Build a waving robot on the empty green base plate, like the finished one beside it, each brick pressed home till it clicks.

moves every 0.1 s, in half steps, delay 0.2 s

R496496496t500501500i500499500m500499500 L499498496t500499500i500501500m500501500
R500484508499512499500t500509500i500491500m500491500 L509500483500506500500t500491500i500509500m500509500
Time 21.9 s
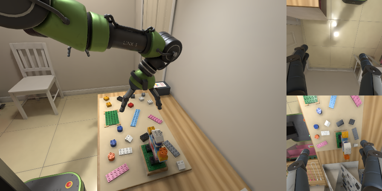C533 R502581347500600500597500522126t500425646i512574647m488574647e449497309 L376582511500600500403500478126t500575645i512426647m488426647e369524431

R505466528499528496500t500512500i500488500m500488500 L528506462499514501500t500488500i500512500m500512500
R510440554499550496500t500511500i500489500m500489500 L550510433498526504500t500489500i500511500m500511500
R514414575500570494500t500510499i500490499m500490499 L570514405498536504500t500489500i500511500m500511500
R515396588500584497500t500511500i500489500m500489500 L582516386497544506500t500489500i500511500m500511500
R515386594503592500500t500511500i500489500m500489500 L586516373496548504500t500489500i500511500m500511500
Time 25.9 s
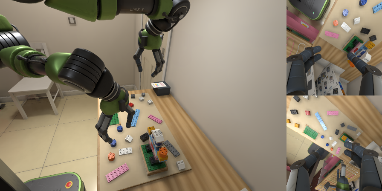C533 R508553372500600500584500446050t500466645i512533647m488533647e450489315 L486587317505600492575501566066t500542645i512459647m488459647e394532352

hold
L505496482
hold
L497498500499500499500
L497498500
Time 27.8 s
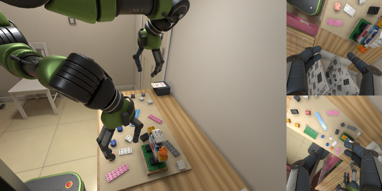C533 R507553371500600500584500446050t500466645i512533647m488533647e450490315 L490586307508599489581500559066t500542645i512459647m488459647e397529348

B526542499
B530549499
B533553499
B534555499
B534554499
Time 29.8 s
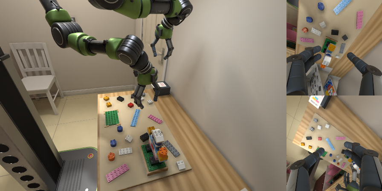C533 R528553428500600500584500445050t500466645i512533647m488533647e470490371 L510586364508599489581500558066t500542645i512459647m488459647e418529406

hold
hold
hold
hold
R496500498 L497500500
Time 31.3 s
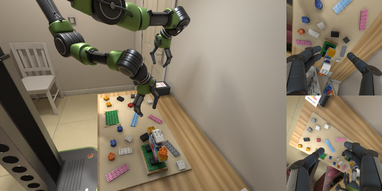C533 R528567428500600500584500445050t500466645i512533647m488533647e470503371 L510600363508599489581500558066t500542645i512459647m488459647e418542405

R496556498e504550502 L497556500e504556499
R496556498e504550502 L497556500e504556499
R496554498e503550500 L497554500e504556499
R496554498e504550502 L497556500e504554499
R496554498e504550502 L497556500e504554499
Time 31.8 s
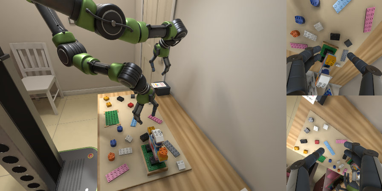C533 R528577428500600500584500445050t500466645i512533647m488533647e470512372 L510610363508599489581500558066t500542645i512459647m488459647e418551405

R496556498e504550502 L497556500e504556499
R496558498e504550502 L500558500e504556499
R496556498e504552502 L500556500e504556499
R496554498e503552500 L500556500e504556499
R496554498e503552500 L497554500e503556500
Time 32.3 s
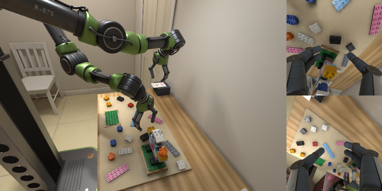C533 R528588428500600500584500445050t500466645i512533647m488533647e470523372 L510622363508599489581500558066t500542645i512459647m488459647e418563405

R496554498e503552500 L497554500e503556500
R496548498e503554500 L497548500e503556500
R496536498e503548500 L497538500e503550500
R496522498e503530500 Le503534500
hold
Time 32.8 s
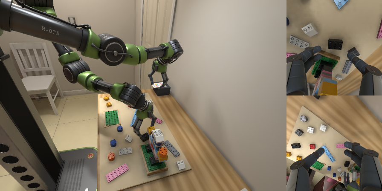C533 R528599428500600500584500445050t500466645i512533647m488533647e470535371 L510632363508599489581500558066t500542645i512459647m488459647e418574405

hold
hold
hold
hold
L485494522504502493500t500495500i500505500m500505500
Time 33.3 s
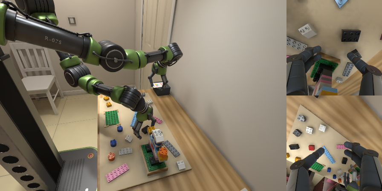C533 R528602428500600500584500445050t500466645i512533647m488533647e470540371 L510635363508599489581500558066t500542645i512459647m488459647e418578405

L472486546507506485500
L453476578513506479500t500495500i500505500m500505500
L445468602516506476500t500499500i500501500m500501500
L442468619516502482500t500491499i500507499m500507499
L442472627514498489500t500497500i500503500m500503500
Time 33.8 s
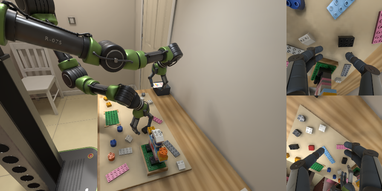C533 R528602428500600500584500445050t500466645i512533647m488533647e470540371 L506633371515599493582492556057t500537645i512464647m488464647e411583409

L442480630511492497500t500491499i500507499m500507499
R497502494 L440488632510488504500t500502501i500500501m500500501
R492516477499502501500 L439496630505486511500
R486534453498502504500 L438500626504484516500
R476556420497506506500 L441504612501484516500i500499500m500499500
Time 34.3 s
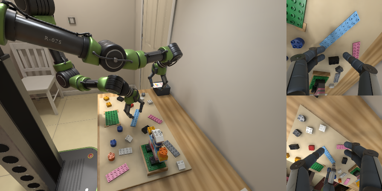C533 R528603427500600500584500445050t500466645i512533647m488533647e470540371 L494629398519598502580483558048t500533645i512468647m488468647e392591424

R470572396497508506500 L450506592500486514500
R465582379498512504500 L466506560
R461584372500516503500 L481502532500494506500
R458584369500520500500
R455584369501522499500
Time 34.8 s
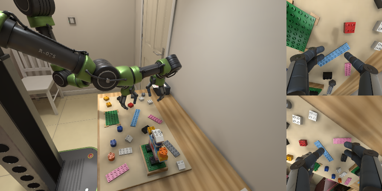C533 R523614411497600499581502441050t500466645i512533647m488533647e464555362 L486630414511599502576490564051t500535646i512467647m488467647e386593429

R454582370502526496500
R452578374500528494500
R457564391500526494500
R465550414499522496500
R477530447500514497500
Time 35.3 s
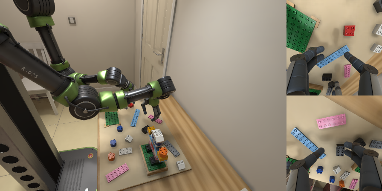C533 R514632384499600500569501428050t500466645i512533647m488533647e446579342 L485630415510599503575491565051t500535646i512467647m488467647e385593429

R488516473
hold
R497500497
hold
hold
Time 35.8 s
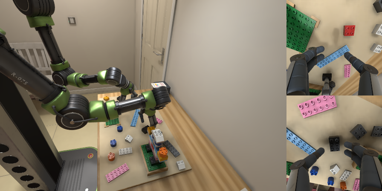C533 R512636378500600500565500424050t500466645i512533647m488533647e441582338 L485630415510599503575490565051t500535646i512467647m488467647e385593429

hold
hold
R499500501
R501500501
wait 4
R497522500t500505500i500495500m500495500 L487502521500496503500
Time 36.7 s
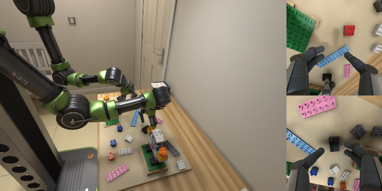C533 R512636378500600500565500424050t500466645i512533647m488533647e441582338 L485630415510599503575490565051t500535646i512467647m488467647e385593429

R497542500 L475508546498492504500
R497548500t500505500i500495500m500495500 L457512577497486508500
R497540500t500505500i500495500m500495500 L447516598496482510500
Rt500505500i500495500m500495500 L438518612495478513500
Rt500505500i500495500m500495500 L435516617497476511500
Rt500505500i500495500m500495500 L431516619497476508500
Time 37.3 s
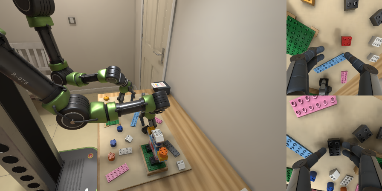C533 R512643378500600500565500424037t500473645i512527647m488527647e441582338 L479632427506600502571495570051t500535646i512467647m488467647e379593432

Rt500505500i500495500m500495500 L431516616498476507500
Rt500500501i500498500m500498500 L440512599498478504500
Rt500512496i500491497m500491497 L454510577500482503500
R499498499t500524489i500481493m500481493 L471506547
R500492500t500533482i500474489m500474489
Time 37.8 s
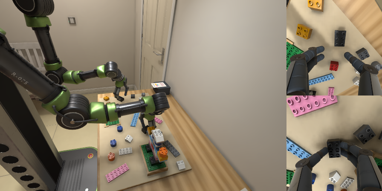C533 R512643378500600500565500424029t500476646i512523647m488523647e441582338 L467635448500600499559500581051t500535646i512467647m488467647e370593433

R500474500i500474489m500474489
R493454501500502500500i500472488m500472488
R459446515497510500500t500530485 L497498500
R417448529496520498500
R382460541496528498500
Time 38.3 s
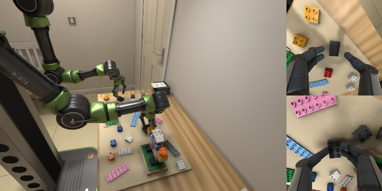C533 R512639378500600500564500423025t500480644i512522646m488522646e440583338 L464636453500600500556500583051t500535646i512467647m488467647e369593433

R363472545496534498500
R355484547497536500500
R353494546497538500500
R352502545499536499500
R353508543500534500500
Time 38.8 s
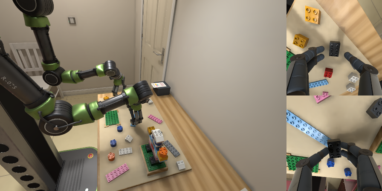C533 R492633385501600497550497414025t500480644i512522646m488522646e423589336 L464636453500600500556500583051t500535646i512467647m488467647e369593433

R360514539500528500500
R378520534501524499500
R413526522
R450530512
R479524504
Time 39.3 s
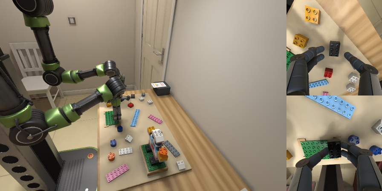C533 R465635393501600496531496405025t500480644i512522646m488522646e402593328 L464636453500600500556500583051t500535646i512467647m488467647e369593433

hold
hold
hold
hold
R500502500
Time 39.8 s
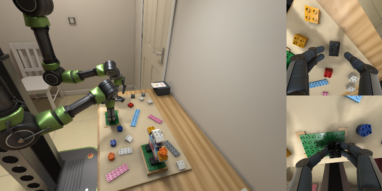C533 R459639395501600496527496404025t500480644i512522646m488522646e398593325 L464636453500600500556500583051t500535646i512467647m488467647e369593433

R501504499
R501506499
R500508497499500499500
R499508499
R497510500
R497516500
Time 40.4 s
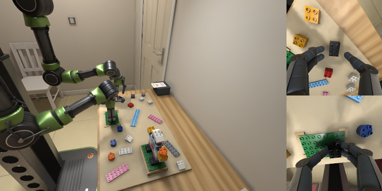C533 R460640395501600496527496404025t500480644i512522646m488522646e398593325 L464636453500600500556500583051t500535646i512467647m488467647e369593433

R497522500497500500500
R499526499
R497532500494500500500t500529486
hold
R499524499t500530485i500473489m500473489
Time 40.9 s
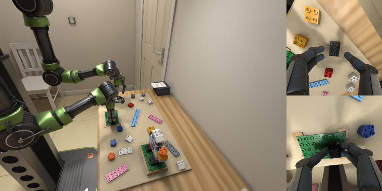C533 R459642395502600495527495404025t500480644i512522646m488522646e398593325 L464636453500600500556500583051t500535646i512467647m488467647e369593433

R499514499499500501500
R500502497501500501500
R499500496
hold
hold
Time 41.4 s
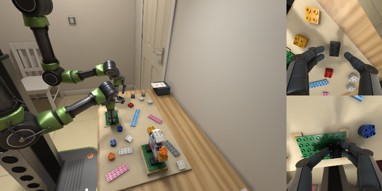C533 R459642395502600494527493404025t500481643i512523646m488523646e398593325 L464636453500600500556500583051t500535646i512467647m488467647e369593433

hold
R499502499
hold
Rt500523490i500479493m500479493 L499504499t500495500i500504500m500504500
R499500499t500508497i500492498m500492498 L499522499i500505500m500505500
R497498500t500499500i500501500m500501500 L499544499t500495500i500505500m500505500
R497496500t500498500i500502500m500502500 L499548499t500494500i500505500m500505500
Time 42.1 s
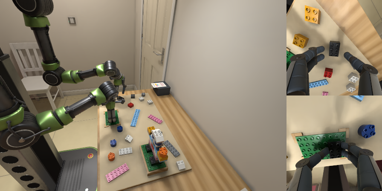C533 R459642395502600494527494404026t500480644i512523646m488523646e398593325 L464636453500600500556500583045t500531646i512469647m488469647e369593433

R497492500t500498500i500503500m500503500 L499540499t500494500i500505500m500505500
R497472500t500497500i500504500m500504500 L499524499t500494500i500505500m500505500
R504452499500502500500t500489501i500508500m500508500 Lt500494500i500505500m500505500
R540440492500510500500 Lt500494500i500505500m500505500
R582444485500518500500t500491501 Lt500499500i500506500m500506500
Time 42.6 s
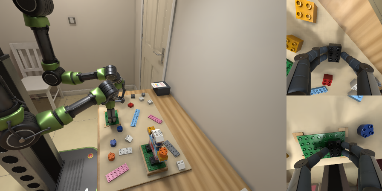C533 R459639395502600494527494404037t500475644i512529647m488528647e398593325 L464643453500600500556500583030t500523646i512476647m488476647e368593433

R619460477500524500500t500496501 Lt500487495i500509497m500510497
R639478472500526500500 Lt500475488i500519493m500519493
R646492468500526500500 L500498500t500465481i500526488m500526488
R648502464500526500500 L500490500t500467482
R647506460499524499500 L499474499t500468483i500527488m500528488
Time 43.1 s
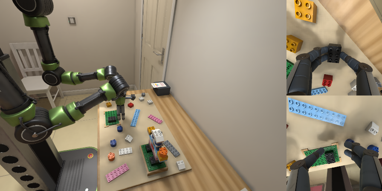C533 R477632392501600494515494401050t500466645i512533647m488533647e407593331 L464644453500600500556500583025t500521645i512478647m488478647e368593433

R647510454500522497500 L497456497499494499500t500469484i500528488
R644510445500520497500 L489444483493464498500
R640510438501520499500 L477444467486428497500
R637510430504522499500 L471456455479398490500
R629508424507524499500 L470472451474382484500
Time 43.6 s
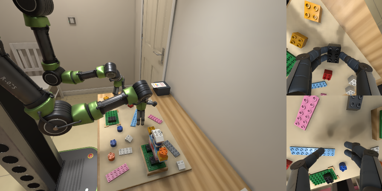C533 R508634382499600495498495400050t500466646i512533647m488533647e428588337 L463636451501600497544502590025t500520644i512478647m488478647e369593433

R605506428509522497500 L471486450471378478500
R579502438509516497500 L474494453468376472500
R546500459506510497500 L476498454465378469500
L478500457464378468500
L481502457460378469500
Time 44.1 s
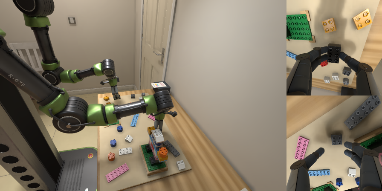C533 R528636371499600499486499401050t500466646i512533647m488533647e440583335 L459633442520597486476518595025t500520644i512478647m488478647e368593433

R501498499 L484502460458378471500
L485502459455378476500
L487500460454378483500
L488500459454378492500
L490500460453378500500
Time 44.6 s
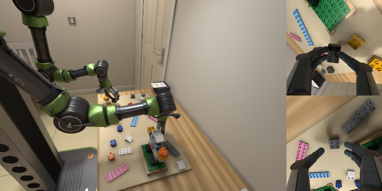C533 R530636369500600500485500401050t500466646i512533647m488533647e442582334 L457633433551585492421551535025t500520644i512478647m488478647e357592433

L491498459453378512500
L491498459454378519500
L493498457457378527500
L494498456460380533500
L494498453461380537500
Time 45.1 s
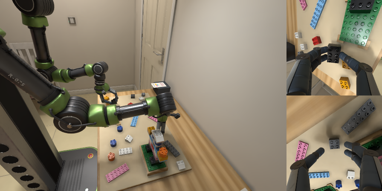C533 R530636369500600500485500401050t500466646i512533647m488533647e442582334 L456633425546588508424544452025t500520644i512478647m488478647e358592434

L497498453462380539500
L498502452465378539500t500470485m500528487
L500504450469378537500
L501512449474384533500
L504520452478394526500
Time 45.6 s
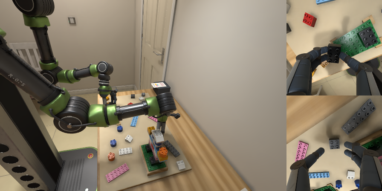C533 R530636369500600500485500401050t500466646i512533647m488533647e442582334 L455634416514598511479514403025t500520644i512478647m488478647e366593434

L502528465485424517500
L500532480
L497524491
L497514497
L497506500499498499500
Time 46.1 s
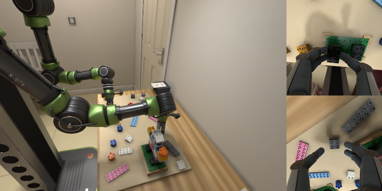C533 R530636369500600500485500401050t500466646i512533647m488533647e442582334 L455638410498600504526505404025t500520644i512478647m488478647e366593434

hold
hold
hold
L501500499
L500504497501500499500
L502506496
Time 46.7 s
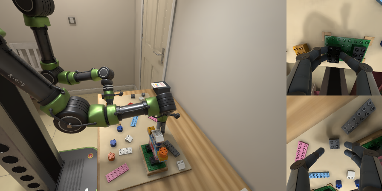C533 R530636369500600500485500401050t500466646i512533647m488533647e442582334 L455639410499600504527504404025t500520644i512478647m488478647e365593434

L500508497
L499508499t500470486i500529487
L500510500
L499516501
L497522500503500500500
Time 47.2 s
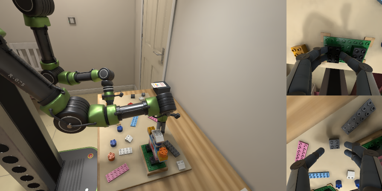C533 R530636369500600500485500401050t500466646i512533647m488533647e442582334 L455641409499600504527504404025t500520644i512478646m488478646e365593434

L497526500
L499530499504500502500
R500500500 L499526499504500502500
L499524501t500469483i500527489m500527489
L497514503501500501500
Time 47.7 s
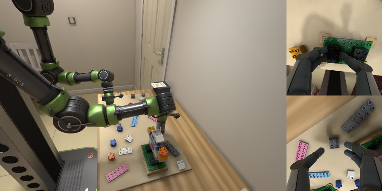C533 R529635369500600500485500401050t500466646i512533647m488533647e442582334 L456643409500600506527506404025t500519644i512477646m488477646e366593434

L497502503
L497498503499500501500
hold
L497500503
hold
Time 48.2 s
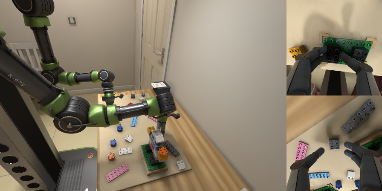C533 R530636369500600500485500401050t500466646i512533647m488533647e442582334 L456643409499600506527506404025t500519643i512477646m488477646e366593434

hold
hold
R500522500t500504500i500496500m500496500 L499500501t500477490i500522493m500522493
R500542500t500505500i500495500m500495500 L497498500t500492497i500508498m500508498
R500550500t500505500i500495500m500495500 L497496500t500501500i500499500m500499500
R500540500t500505500i500495500m500495500 L499490499t500502500i500498500m500498500
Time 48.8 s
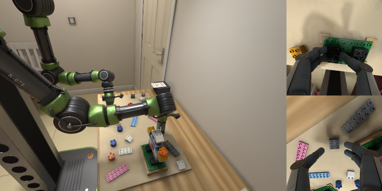C533 R530637369500600500485500401047t500468646i512532647m488532647e442582334 L456642409499600506527506404025t500519643i512477646m488477646e366593434

R499524499t500505500i500495500m500495500 L499472499t500502500i500497500m500497500
R497512500t500505500i500495500m500495500 L501452504501506499500t500502500i500497500m500497500
Rt500505500i500495500m500495500 L512440524509532492500
Rt500505500i500495500m500495500 L526440547516564482500t500503500m500499500
Rt500505500i500495500m500495500 L537456565523592475500t500504501
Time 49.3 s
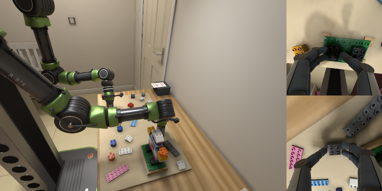C533 R530643369500600500485500401032t500475646i512524647m488524647e443582334 L456638410499600506526506404033t500523644i512473647m488473647e367593434

Rt500506498i500495499m500495499 L542474573529608470500t500504501
R497496500t500519492i500485495m500485495 L543490575535614467500t500503501
R497490500t500530485i500476490m500476490 L544498572538616467500t500502501
R497472500t500532483i500473488m500473488 L542502570540616467500t500502501
R494454503i500472488m500472488 L542502567543616470500
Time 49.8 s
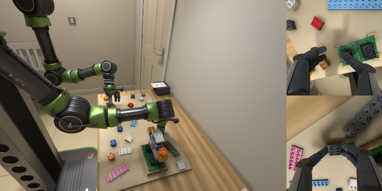C533 R530644369500600500485500401026t500479645i512522647m488522647e442582334 L464632422525596516468523408038t500527645i512472647m488473647e371593433

R468442519500494500500 L541504566547616474500
R435438539499488501500 L539502565549616481500
R404448553499482501500 L537502565550616488500
R383460557499482501500 L537500565550616500500
R371472554499480501500 L535502563549616511500
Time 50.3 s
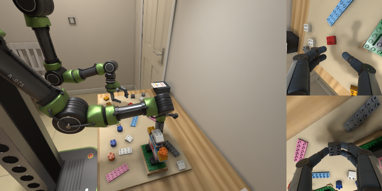C533 R525635372500600500488500401025t500480644i512522647m488522647e437584335 L473632436553584512423554465039t500529646i512472647m488473647e373593433

R367480552499480501500 L535502563549616520500
R364486549499480501500 L534502562547616529500
R363490548500480500500 L534502562544614538500
R363492545500478500500 L531504562541614543500
R362494543500476500500 L530508560538612549500
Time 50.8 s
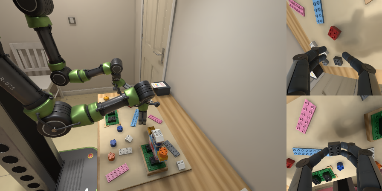C533 R503630382500600499500499400025t500480644i512522647m488522647e423589335 L480632447551586498421548537039t500529646i512472647m488473647e381593433

R360498542499476501500 L528512559536612552500
R362504541499474501500 L527516554531608553500
R370510538497474500500 L522516546526592547500
R385516533497474500500 L515514536519572537500
R417524521497482500500 L508508523512546524500
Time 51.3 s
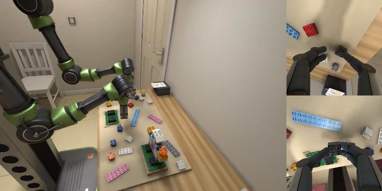C533 R474629392501600498517497401025t500480644i512522647m488522647e404593329 L486635459514599495469509595039t500529646i512472647m488473647e400590436

R452530510
R480524502
hold
hold
hold
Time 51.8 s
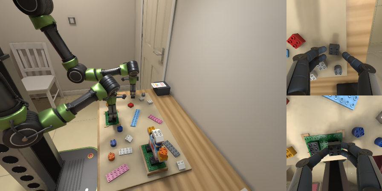C533 R461634395501600496526496404025t500480644i512522647m488522647e400593326 L487637463500600500494500600039t500529646i512472647m488473647e403589436

R497500500
Rt500530485i500471487m500471487
hold
R499502501499498501500
R497504503497498500500
R497506503
R499508501
